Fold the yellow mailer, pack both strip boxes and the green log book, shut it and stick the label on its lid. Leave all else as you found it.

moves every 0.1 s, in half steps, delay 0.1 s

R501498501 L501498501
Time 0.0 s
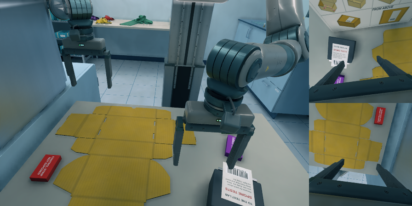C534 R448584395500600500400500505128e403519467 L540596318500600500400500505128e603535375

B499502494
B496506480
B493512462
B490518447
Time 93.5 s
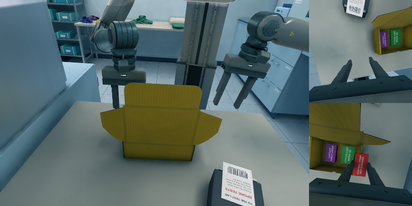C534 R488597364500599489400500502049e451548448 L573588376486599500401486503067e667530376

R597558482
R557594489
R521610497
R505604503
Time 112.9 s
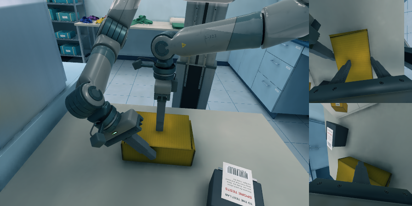C534 R509612337564576503424564512000e467540418 L515604367500600497508503600076e593508350

R497494498 L503516507
R476470489 L503480507511500498504e503488492
R455444481 L503448507e504468483
R457444482 L503442507
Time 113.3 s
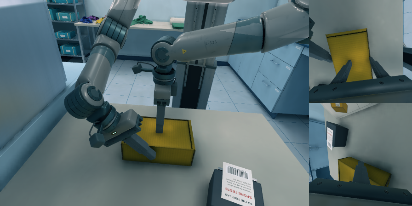C534 R508612336565576503424564512000e467540417 L515606368500600502508498600070e593510351

hold
R494486501
hold
hold
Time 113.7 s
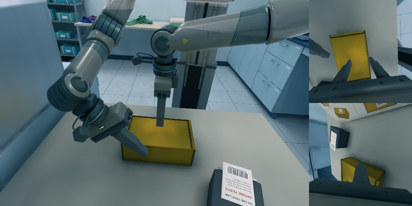C534 R503605334565576503424564512000e463537416 L515599368500600503508497600070e593505348

hold
hold
hold
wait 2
L504498500
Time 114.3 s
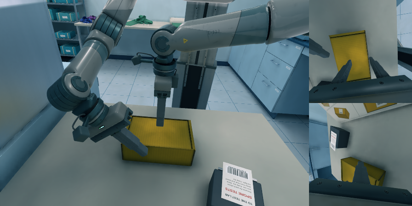C534 R503605334565576503424564512000e463537416 L515599368501600503508497600070e593505348

hold
hold
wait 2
R494474506500500507500 L513478494497500501500
R481452511499500516511 L528460482493502503503
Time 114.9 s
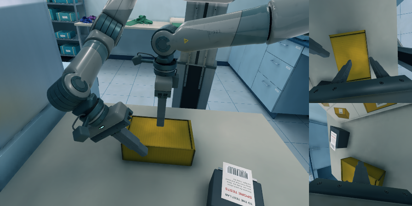C534 R503605334565576503424564512000e463537416 L515599368501600503508497600070e594505348

R447440527498500525500e441492533 L559454460482508505500
R415446547497498531522e422488547 L587464439474512507503
R387458560496498536500 L608474425466516509500
R378466567497496538511 L614480419463516509500
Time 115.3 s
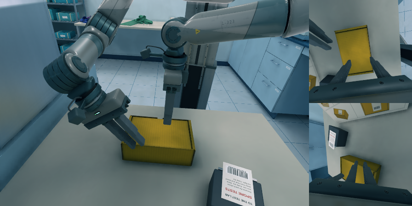C534 R496598337555583502417554511022e455536421 L522593363498600495511505599074e602500344

R373470568497496538500 L616484416461516508500
R372472569498496537512 L616488416461516508503e621472490
R370472568498498537500 L618490417461516508500
R374472566498498537505 L616490416461516508500
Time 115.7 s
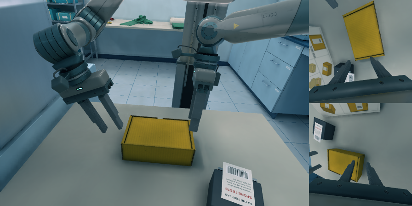C534 R475592347536593501407535509045e441533432 L541590349492596475519526595077e622496341

R392474556498498532500 L617492419461516508500
R416478546498498525500 L613494421461516508503e630488524
R450486530499498516500 L598496433467514507500
L577496447475512505500
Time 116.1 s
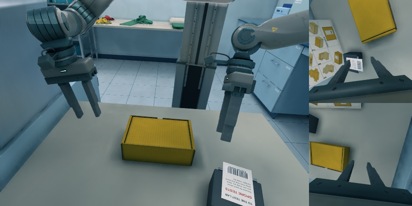C534 R456588357518598499402518507050e430529441 L560589336484588456526547584080e644493344

L547498468483508504500
hold
hold
hold
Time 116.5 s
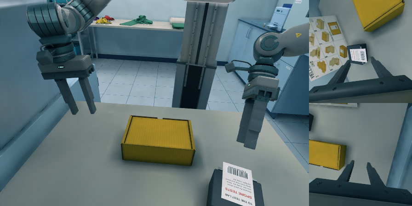C534 R452588358514599499401514507050e429528443 L570589329479582447529557577080e656492347

L501498503
hold
L499510494
L495532478
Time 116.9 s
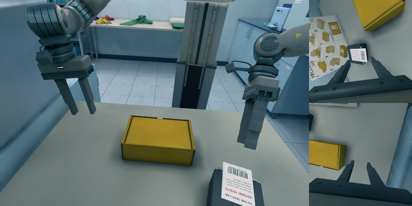C534 R452588358514599499401514507050e429528443 L570589328479582446529558576080e656492347

L491554463
L486568455
L487564458e466524497
L487552468e469520497
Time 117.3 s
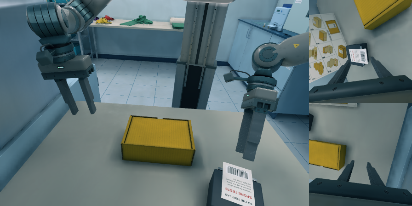C534 R452588358514599499401514507050e429528443 L569596323479582446529558576080e654495348

L492532478500500500500e481510497
hold
hold
hold
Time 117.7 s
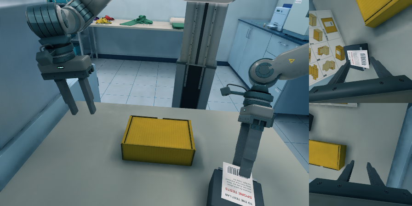C534 R452588358514599499401514507050e429528443 L567603319479582446529557577080e650498347

hold
L502498501500500500460
L502500501500500500460
L502498501500500500460
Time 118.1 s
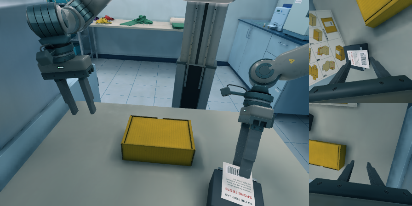C534 R452588358514599499401514507050e429528443 L567604319479582447529557577060e650498347

L500498500500500500460
L499498502500500500464
L501498503
hold
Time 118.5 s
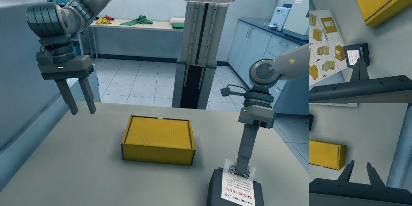C534 R452588358514599499401514507050e429528443 L567604319479582447529557577000e650498347

hold
L500482500
L498462496
L497436491
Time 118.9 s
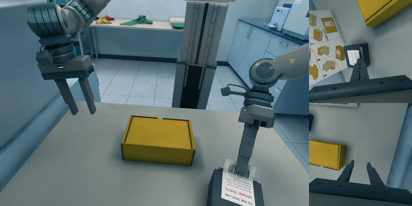C534 R452588358514599499401514507050e429528443 L567603319479582447529557577000e650498347

L493416486
L487398480e501432479
L476388478e492424476
L452402500500496500500e462442473
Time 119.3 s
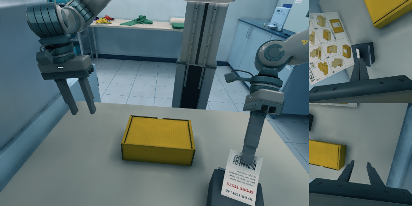C534 R452588358514599499401514507050e429528443 L566589316479582447529557577000e652491345

L427428532500492500500e428476475
L406458561500488500500e395508478
R499498502 L399480575500484500500e378530483
L396492583500484500500e368542491
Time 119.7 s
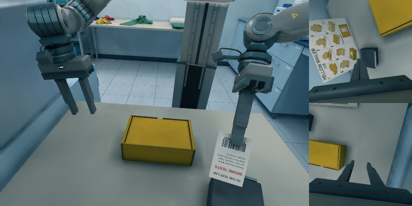C534 R452588358514599499401514507050e429528443 L554577320482582446526557578000e643484341

L398498584500482500500e362546499
L398500584500482500500e360548507
L400502585500482500500e359546516
L400504585500484500500
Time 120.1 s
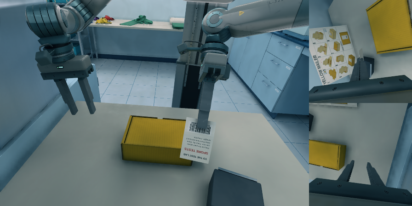C534 R452588358514599499401514507050e429528443 L537577333487582444518557580000e621491340

L400504585500484500500
L400504585500484500500
L403504583500484500500
L417504573500486500500e387532546
